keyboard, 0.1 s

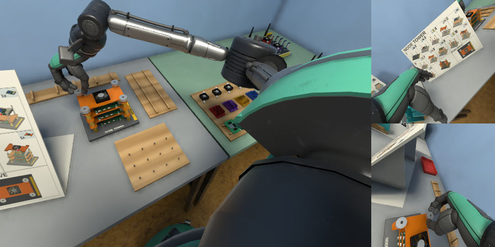R -274 358 390, -1 100 1, -99 -1 12, 18, tips 15 30 124, 24 63 125, 6 62 124, -10 41 56, -22 42 51. L -495 270 -116, 0 100 0, 29 0 -96, 96, tips 15 12 123, 21 -106 124, 4 -106 125, -13 -107 122, -28 -104 102. Base. Head -46 46. Camera 483, 7 78 62, 100 -9 0

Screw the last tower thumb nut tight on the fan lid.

R> r1 q11 z4 thumb 0 -1 0 index 0 1 0 middle 0 1 0
